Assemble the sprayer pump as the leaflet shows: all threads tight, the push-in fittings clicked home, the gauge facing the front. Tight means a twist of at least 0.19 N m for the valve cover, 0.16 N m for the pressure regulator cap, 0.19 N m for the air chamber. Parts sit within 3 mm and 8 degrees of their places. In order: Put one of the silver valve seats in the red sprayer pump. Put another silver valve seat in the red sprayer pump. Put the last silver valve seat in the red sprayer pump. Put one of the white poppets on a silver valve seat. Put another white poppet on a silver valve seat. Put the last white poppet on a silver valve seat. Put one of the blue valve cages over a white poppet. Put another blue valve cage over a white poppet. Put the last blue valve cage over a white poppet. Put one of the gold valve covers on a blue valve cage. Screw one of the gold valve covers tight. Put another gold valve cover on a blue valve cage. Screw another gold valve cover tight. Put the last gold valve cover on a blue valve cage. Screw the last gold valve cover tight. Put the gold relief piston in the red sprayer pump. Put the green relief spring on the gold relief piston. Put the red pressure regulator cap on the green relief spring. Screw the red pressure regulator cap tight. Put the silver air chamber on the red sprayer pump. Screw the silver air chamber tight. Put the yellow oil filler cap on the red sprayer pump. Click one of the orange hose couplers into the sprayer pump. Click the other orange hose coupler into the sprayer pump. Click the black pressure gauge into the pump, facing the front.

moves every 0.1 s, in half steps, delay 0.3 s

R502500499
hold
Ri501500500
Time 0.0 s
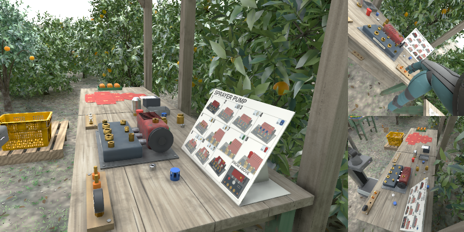C516 R363530406500600500596500527081t513490603i520589604m505590605e277487444

Rm501500500
Ri502500500m502500500
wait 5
R502494501
R502482501e500482500
R502462501e500464500
R502444499e500448500
R502434499e500442500
R502436499e500442500
R502440499e500442500
R502450499e500442500
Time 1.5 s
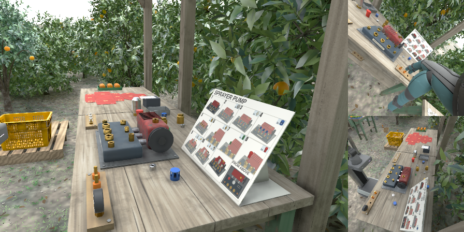C516 R363524406500600500596500527081t513490603i520589604m505590605e277480444

R502466499e500454500
hold
hold
hold
hold
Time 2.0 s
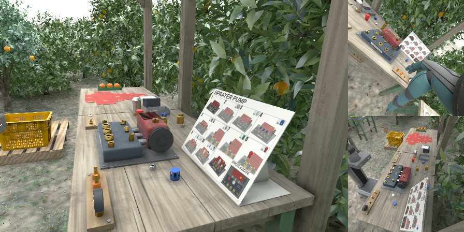C516 R363514406500600500596500527081t513490603i520589604m505590605e278470444

B501501500
B506503501
B515508503
B525513504
B534518505
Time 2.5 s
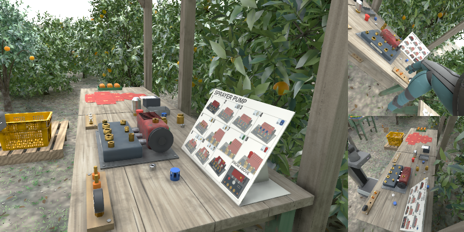C516 R363513406500600500596500527081t513490603i520589604m505590605e278470445

B541521506
B547525508
B552528509
B557530509
B559531510
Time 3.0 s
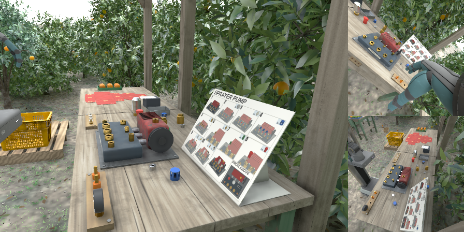C516 R380513423500600500596500529081t513490603i520589604m505590605e294470460

B560532510
B559532510
B557530509
B553528508
B547525508
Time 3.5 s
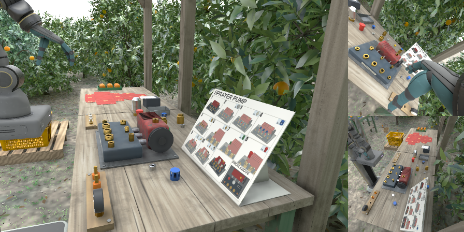C516 R407513452500600500595500532081t513490603i520589604m505590605e320470485

B540521507
B533517505
B525513504
B516508503
hold
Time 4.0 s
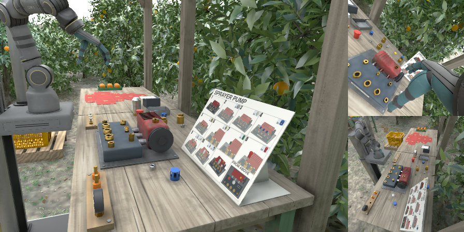C516 R427513475500600500594500535081t513490603i520589604m505590605e339470505

hold
hold
hold
R503500503
hold
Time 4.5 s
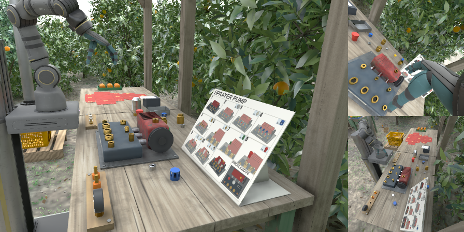C516 R430513478500600500594500535081t513490603i520589604m505590605e342470509

hold
R514518521500506500500t500502501i500495501m500497500
R529536544500512500500t500508501i500489501m500492500
R547554570500518500500t500512501i500486501m500488500
R560566587500522500500t500512501i500488500m500488500
R569572597500526500500i500489500m500488500
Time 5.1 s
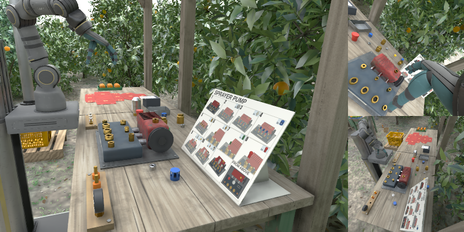C516 R431515479500600500594500534081t513490603i520586605m505588605e341470509

R573574604500528500500t500506499i500491500m500488500
R575574604500528500500t500503498i500496500m500495500
R575576604499526498500t500507499i500497500m500495500
R577576603499524498500t500503500i500497500m500497500
R581578602501522498500t501520498i499488498m500488497
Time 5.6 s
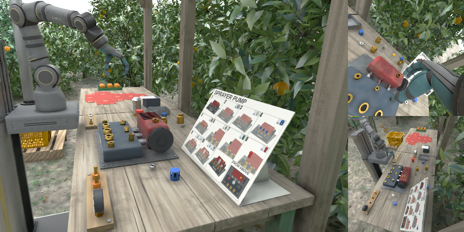C516 R443528497499600500598501518052t513505605i520568606m505570605e346469513

R582578600502518499500t500503500i500499500m500498500
R583578597502514499500t500512498i500496499m500495499
R585580595t499495500i501506500m500505501
R586582592i501504500
R589582589499500498500t500494501
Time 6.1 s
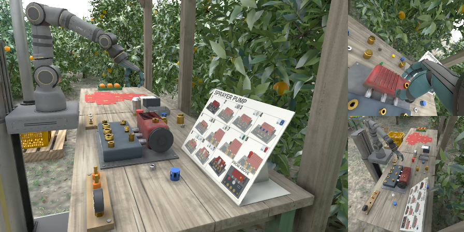C516 R459543517499600500600501502033t513517604i519561605m505563604e362468520

R590584585499496498500
R593586580499492498500
R596586577499488498500
R597588572500486500500
R598588568499484498500
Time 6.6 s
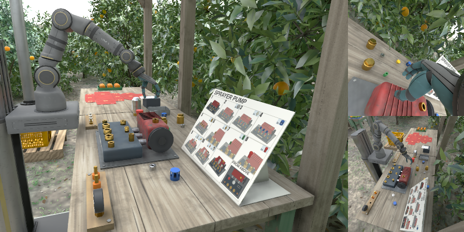C516 R476559535499600500600501501041t513513604i520566605m505566605e384475530

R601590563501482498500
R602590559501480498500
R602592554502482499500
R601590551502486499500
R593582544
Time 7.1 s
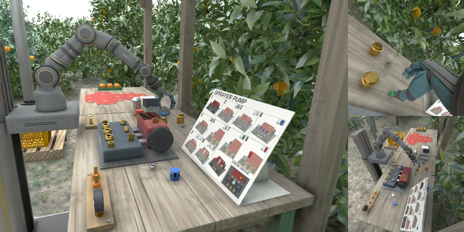C516 R495577549499600500599501511041t513512605i520566605m505566605e404493535

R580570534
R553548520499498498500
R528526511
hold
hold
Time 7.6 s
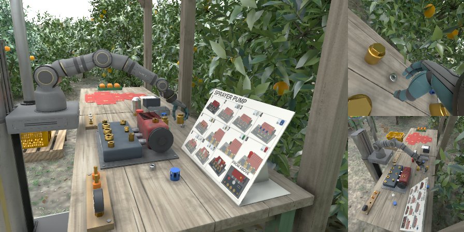C516 R513593558499600501598501518041t513512605i520566605m505566605e417521537

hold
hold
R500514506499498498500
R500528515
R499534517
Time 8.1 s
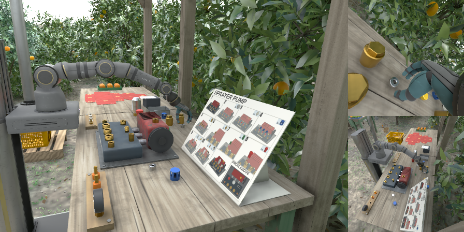C516 R516595559500600500598500518041t513512605i520566605m505566605e417524537

R500530515
R498520509
R500510506
hold
hold
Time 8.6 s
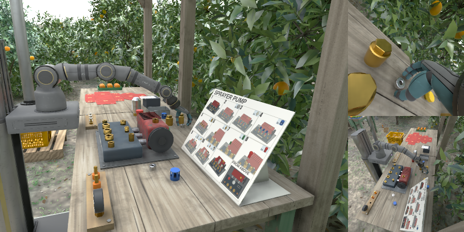C516 R516601562500600500598500519041t513512605i520566605m505566605e418529538

hold
Rt500504500i500497500m500498500
Rt500506500i500495500m500496500
Rt500506500m500496500
Rt500505500i500495500m500496500
Rt500504500i500496500m500496500
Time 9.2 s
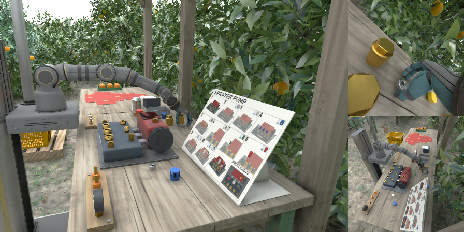C516 R516601562500600500598500519037t513515605i520564605m505565605e418530538

Rt500504500i500496500m500496500
Rt500504500i500496500m500496500
Rt500505500i500496500m500496500
Rt500505500i500496500m500496500
Rt500499500i499500500m500496500
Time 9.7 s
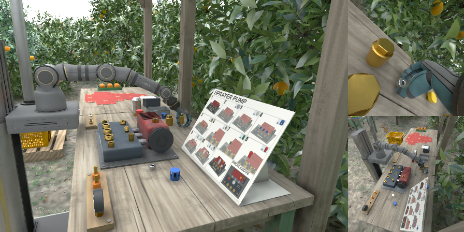C516 R516601562500600500598500519023t513522605i520557605m505558605e418530538

Rt500502499i499499500m501500500
Rt500508498i499497499m500499499
Rt501514497i499495499m500497499
Rt501511498
R498494499m500495499
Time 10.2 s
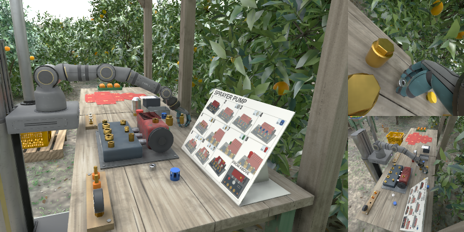C516 R516601562500600500598500519021t513523604i520556605m506557605e418530538

R493470498t501509497i500494498m500495498
R484442494
R464414489t501510497
R437398482i499495499
R416392476t502512497i499494499
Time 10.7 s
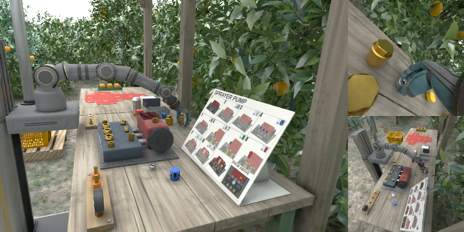C516 R515598562501600500598499519019t513524604i520556605m505556605e417525539

R400396470t502513496m499495498
R393402466
R387408461501494502500i498493498m500494498
R384414458501488502500
R383422452501480502500
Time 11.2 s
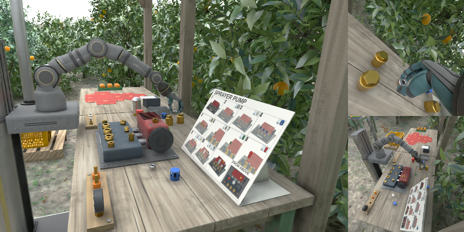C516 R500578558501600500598499519019t513525604i521556605m505556605e406495537

R379432447499474502500
R378440441499470502500
R376454435499466502500
R376466429499462502500
R377484422499460502500
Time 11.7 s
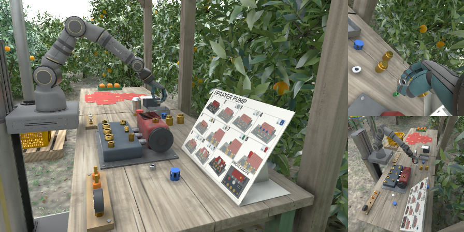C516 R476563548501600501595499531019t513525604i520556605m505556605e386476524

R379500417501458502500
R385516414500454500500
R390526412502454499500
R396538411502452499500
R399546408502452499500
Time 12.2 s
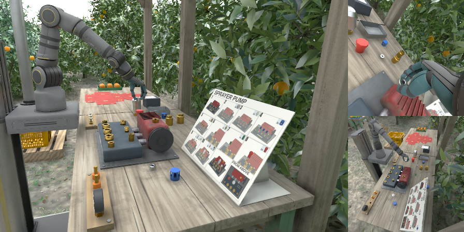C516 R451560533500600499583501555019t513525604i520556605m505556605e367469518

R404556409502454499500
R411564411501456502500
R424566420501462502500
R439564432501468502500
R460546455501478502500
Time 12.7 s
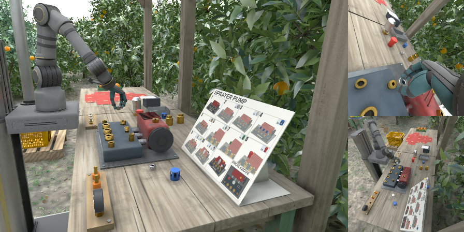C516 R430571514500600500559500580019t513525604i520556605m505556605e365469515

hold
hold
hold
hold
hold
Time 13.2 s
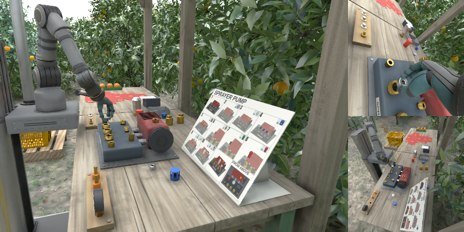C516 R423578507500600500549500587019t513525604i520556605m505556605e370471507

hold
hold
R502498499
R504498499t500512497i499493498
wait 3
R499506498501500498500
R499512498
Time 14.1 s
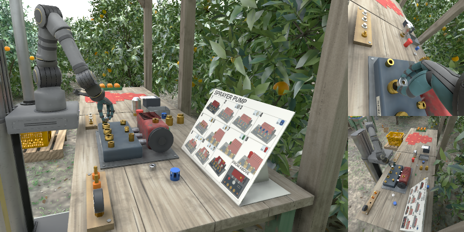C516 R423578506500600500549500587019t512524604i520556605m505556605e370471507

R499516498
R499518498
R500522500
R500526500
R500522500t502513496m499495498
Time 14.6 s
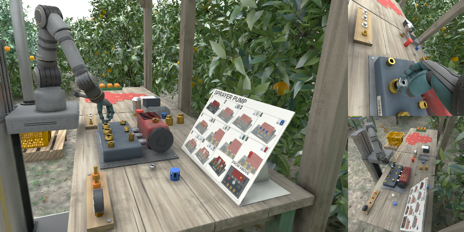C516 R423580506501600501549499587019t512524604i520556605m505556605e371472505

hold
hold
R502506499
hold
hold
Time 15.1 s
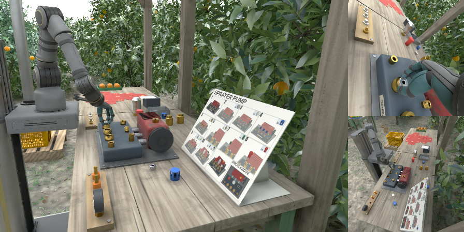C516 R423583506501600501549499587019t512524604i520556605m504556604e373473503

R502504499t501506498i500496499m500498499
R502500499500500500500t500501500i500500501m500499500
Rt500499500i500501500m500501500
Rt500499500i500502500m500502500
Rt500498500i500503500m500503500
R503496503t500498500i500504500m500503500
R508476514t501490500i500510500m500510501
R515454531i500508500
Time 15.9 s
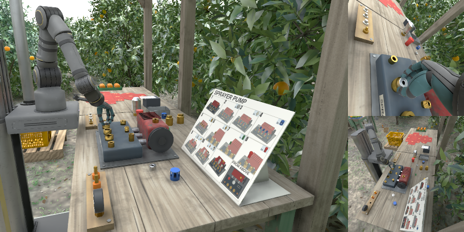C516 R423583506501600501549498587022t512522604i520557605m504557604e373473503

R532446562500502500500t501493500m501506501
R549454592500506500500
R565470613500510500500
R574486623500512500500
R581500625500514500500
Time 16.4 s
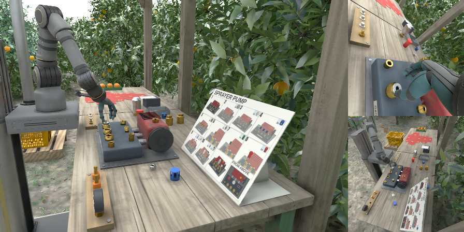C516 R426577512501600501550499587041t513513604i520566605m505566605e370470510

R585514624500514500500
R588524621500512500500
R589532618501512498500
R590540614501510498500
R591544611499510498500
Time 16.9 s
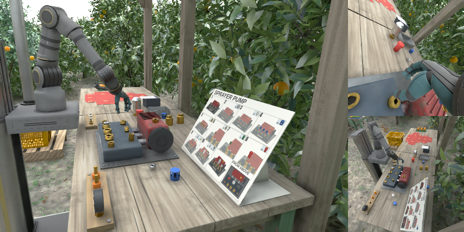C516 R441575535500600500557500582041t513513604i520566605m505566605e377472512

R593550609500508500500
R594552607500506500500
R594556605
R593558601499504498500
R584554591
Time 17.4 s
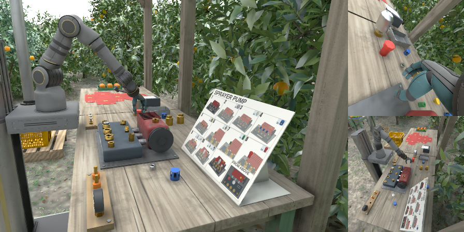C516 R461584560500600500562500578041t513513604i520566605m505566605e396482517

R571548576
R548534551
hold
hold
R504502501
